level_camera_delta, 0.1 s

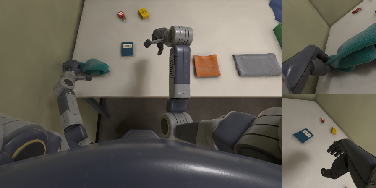R 81 558 466, -2 100 8, -26 -9 96, 54, tips 15 12 124, 21 81 125, 4 81 125, -13 81 122, -28 84 109. L -356 700 425, -8 93 37, 19 37 -91, 0, tips 14 -41 125, 24 -53 126, 5 -53 126, -13 -47 121, -28 -49 110. Base. Head 0 69. Camera 720, 0 93 36, 100 0 0

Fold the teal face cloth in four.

R500500500t500500500i500500500m500500500r500499500l500500500 L501494500502499501500t505468485i495519492m500510495r500500500l500500500 B500500500
